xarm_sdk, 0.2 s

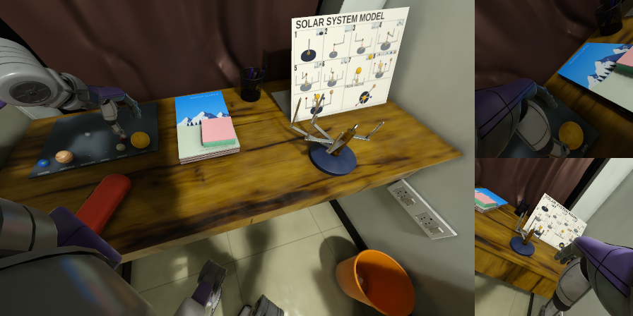R 399 -337 201, 21 15 -97, 79 56 26, 96, tips 15 -12 123, 21 106 124, 4 106 125, -13 107 122. L 326 470 97, 0 0 -100, -89 -45 0, 63, tips 15 -8 124, 23 -85 125, 6 -86 125, -10 -40 66. Base. Head 30 55. Camera 182 36 418, 50 29 -82, 50 -87 0
right.set_servo_cartesian([399.4, -336.6, 200.5, 164.9, 0.0, 125.1])
right.set_gripper_position(850)
right.move_thumb(14.9, -12.0, 123.1)
right.move_index(21.1, 105.6, 124.2)
right.move_middle(3.9, 106.3, 125.3)
right.move_ring(-12.5, 106.7, 121.6)
left.set_servo_cartesian([326.4, 469.7, 97.5, -179.9, -0.1, -63.0])
left.set_gripper_position(558)
left.move_thumb(15.1, -7.8, 124.4)
left.move_index(23.4, -85.4, 125.1)
left.move_middle(5.9, -86.2, 125.1)
left.move_ring(-9.8, -40.2, 65.8)
base.move(0.0, 0.0, 0.0)
head.move(30.0, 54.9)

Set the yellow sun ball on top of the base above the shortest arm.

right.set_servo_cartesian([399.5, -336.6, 200.4, 164.9, 0.0, 125.1])
left.set_servo_cartesian([326.4, 469.7, 89.5, -179.9, -0.1, -63.0])
left.set_gripper_position(560)
left.move_thumb(15.2, -8.0, 124.4)
left.move_index(23.3, -85.6, 125.1)
left.move_middle(5.9, -85.9, 125.1)
left.move_ring(-9.8, -40.8, 65.0)
